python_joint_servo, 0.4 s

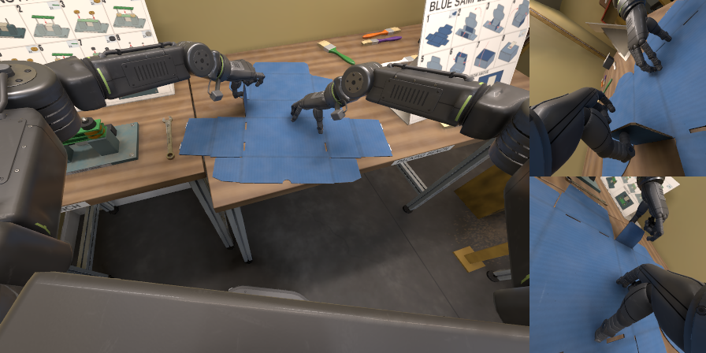R joints 90 31 -105 77 106 -39 -22, 606 -68 13, 2 1 -100, 50 87 2, 79, tips 12 -8 104, 18 83 106, 4 84 104, -10 86 102, -23 84 88. L joints 90 36 -102 74 108 -25 -36, 676 110 61, 35 -9 -93, -47 84 -26, 26, tips 16 -14 90, 13 -68 91, 5 -37 62, -8 -34 55, -18 -33 50. Torso joints 689. Base. Head 6 57. Camera 120 8 466, 54 5 -84, 10 -99 0
right.servo_j([1.562, 0.539, -1.827, 1.346, 1.858, -0.677, -0.389])
right.gripper.move(0.079)
right.move_thumb(0.012, -0.008, 0.104)
right.move_index(0.018, 0.083, 0.106)
right.move_middle(0.004, 0.084, 0.104)
right.move_ring(-0.010, 0.086, 0.102)
right.move_little(-0.023, 0.084, 0.088)
left.servo_j([1.570, 0.623, -1.785, 1.292, 1.887, -0.443, -0.635])
left.gripper.move(0.026)
left.move_thumb(0.016, -0.014, 0.090)
left.move_index(0.013, -0.068, 0.091)
left.move_middle(0.005, -0.037, 0.062)
left.move_ring(-0.008, -0.034, 0.055)
left.move_little(-0.018, -0.033, 0.050)
torso.move(0.689)
base.move(0.000, 0.000, 0.000)
head.move(0.101, 1.001)

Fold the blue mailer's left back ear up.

right.servo_j([1.546, 0.529, -1.832, 1.325, 1.864, -0.684, -0.404])
right.gripper.move(0.077)
right.move_thumb(0.013, -0.005, 0.104)
right.move_index(0.018, 0.086, 0.105)
right.move_middle(0.004, 0.085, 0.105)
right.move_ring(-0.011, 0.086, 0.102)
right.move_little(-0.024, 0.085, 0.088)
left.servo_j([1.609, 0.426, -1.909, 1.185, 1.757, -0.447, -0.395])
left.gripper.move(0.027)
left.move_thumb(0.015, -0.012, 0.090)
left.move_little(-0.018, -0.033, 0.051)
torso.move(0.688)
